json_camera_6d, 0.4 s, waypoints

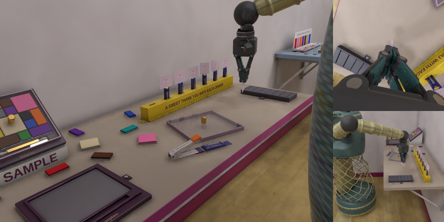R 299 -133 1099, 7 92 39, -92 -9 39, 0. Base. Camera 388, -5 -93 -35
{"arm": {"position": [0.299, -0.133, 1.099], "rotation": [-0.389, 0.384, -0.837, -0.918, -0.092, 0.385], "gripper": 0.000}, "base": [0.000, 0.000, 0.000]}

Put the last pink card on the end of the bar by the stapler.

{"arm": {"position": [0.232, -0.076, 0.958], "rotation": [-0.029, 0.392, -0.920, -0.991, 0.107, 0.077], "gripper": 0.000}, "base": [0.000, 0.000, 0.000]}
